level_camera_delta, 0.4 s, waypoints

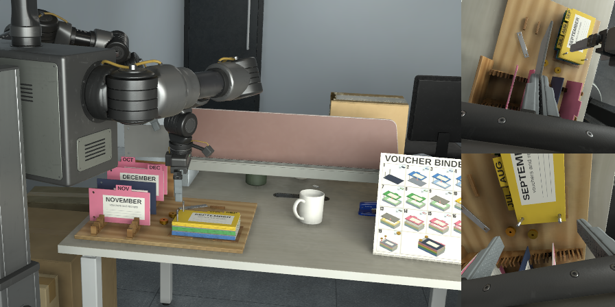R -128 592 1743, 1 99 12, -7 12 -99, 110. L -224 447 1922, 43 90 -12, -9 -9 -99, 2. Base. Camera 1489, 1 27 96, 100 -3 0

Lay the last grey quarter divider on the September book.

R482443488544471495500 L543520454457477486498 B500500500
